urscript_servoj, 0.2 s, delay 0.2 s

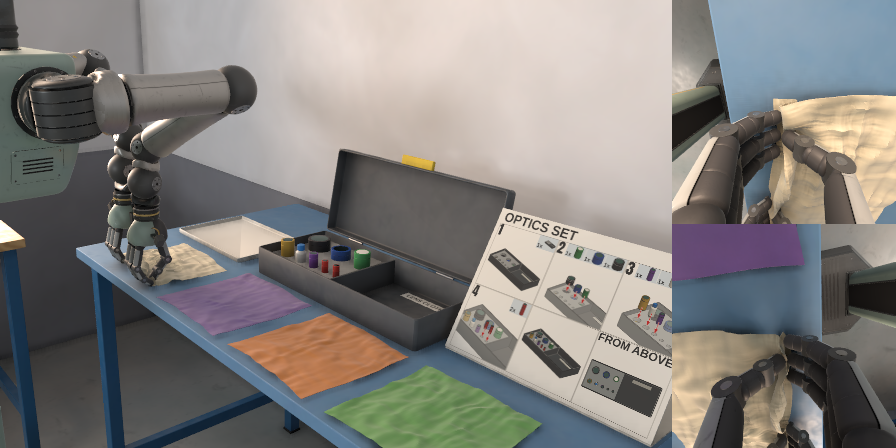R joints 95 5 -123 120 -59 -11 26, 326 -18 16, -1 0 -100, -99 11 1, 1, tips 0 -7 141, 23 9 145, 0 11 145, -23 9 145. L joints 95 27 -126 126 -59 -15 -3, 351 130 17, -1 -1 -100, 99 -12 -1, 0, tips 0 7 141, 23 -11 145, 0 -11 145, -23 -10 145. Torso joints 797. Base. Camera -426 -1441 647, 66 69 -30, 73 -69 2
servoj([1.6573, 0.0882, -2.1464, 2.0944, -1.0252, -0.1933, 0.4617]) # right
rq_move(254) # right
set_thumb([0.000, -0.007, 0.141]) # right
set_index([0.023, 0.009, 0.145]) # right
set_middle([0.000, 0.011, 0.145]) # right
set_ring([-0.023, 0.009, 0.145]) # right
servoj([1.6612, 0.4671, -2.1991, 2.2021, -1.0290, -0.2613, -0.0539]) # left
rq_move(255) # left
set_thumb([0.000, 0.007, 0.141]) # left
set_index([0.023, -0.011, 0.145]) # left
set_middle([0.000, -0.011, 0.145]) # left
set_ring([-0.023, -0.010, 0.145]) # left
set_torso([0.797])
set_base([0.000, 0.000, 0.0000])

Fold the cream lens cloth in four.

servoj([1.6611, 0.0919, -2.1446, 2.0959, -1.0264, -0.1907, 0.4602]) # right
rq_move(255) # right
set_thumb([0.000, -0.003, 0.140]) # right
set_index([0.023, 0.006, 0.145]) # right
set_middle([0.000, 0.007, 0.144]) # right
set_ring([-0.023, 0.006, 0.144]) # right
servoj([1.6636, 0.4686, -2.1976, 2.2040, -1.0301, -0.2598, -0.0538]) # left
set_thumb([0.000, 0.004, 0.140]) # left
set_index([0.023, -0.007, 0.144]) # left
set_middle([0.000, -0.008, 0.144]) # left
set_ring([-0.023, -0.007, 0.144]) # left
set_base([0.000, 0.000, 0.0002])
